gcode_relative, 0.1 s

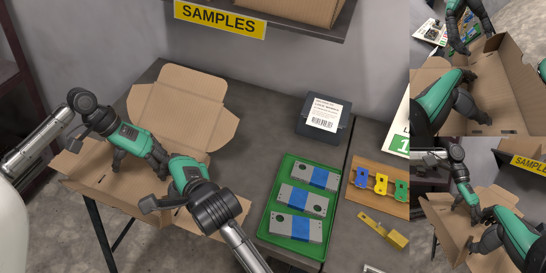R 469 16 928, 9 41 -91, 81 50 31, 58, tips 16 11 125, 21 84 125, 4 84 125, -12 85 122, -28 87 109. L 519 122 866, 1 -1 -100, -27 96 -2, 96, tips 15 12 123, 21 -105 124, 4 -107 125, -12 -107 122, -28 -104 102. Base. Camera 80 -227 1549, 64 27 -71, 42 -91 3

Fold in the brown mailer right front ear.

T1 G91 G1 X-4.4 Y-16.7 Z3.9 A-0.4 B-1.5 C3.5 S59.4
